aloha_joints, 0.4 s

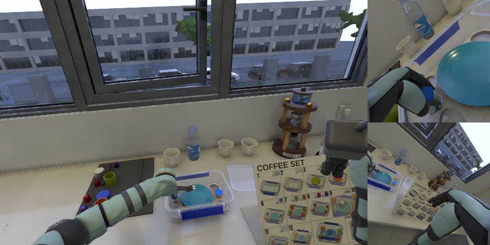R joints 150 66 -94 126 133 -94 117, 363 -78 1213, 0 -1 -100, 100 0 0, 81, tips 13 -10 103, 18 89 104, 3 90 105. L joints 46 43 -38 78 52 -82 91, 612 293 791, -1 -13 -99, -86 -50 7, 23, tips 13 -21 104, 18 -56 105, 3 -58 105. Torso joints 236. Base. Camera 153 36 1393, 83 36 -43, 38 -92 -5
[0.803, 0.750, -0.655, 1.368, 0.907, -1.432, 1.591, 0.28, 0.013, -0.021, 0.104, 0.018, -0.056, 0.105, 0.003, -0.058, 0.105, 2.625, 1.151, -1.635, 2.200, 2.319, -1.642, 2.043, 1.00, 0.013, -0.010, 0.103, 0.018, 0.089, 0.104, 0.003, 0.090, 0.105, 0.236, 0.000, 0.000, 0.000]

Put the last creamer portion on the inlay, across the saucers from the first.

[0.800, 0.744, -0.658, 1.355, 0.895, -1.416, 1.585, 0.09, 0.012, -0.027, 0.103, 0.018, -0.053, 0.104, 0.003, -0.055, 0.105, 2.625, 1.151, -1.636, 2.200, 2.319, -1.642, 2.043, 1.00, 0.013, -0.010, 0.103, 0.018, 0.089, 0.104, 0.003, 0.090, 0.105, 0.236, 0.000, 0.000, 0.000]
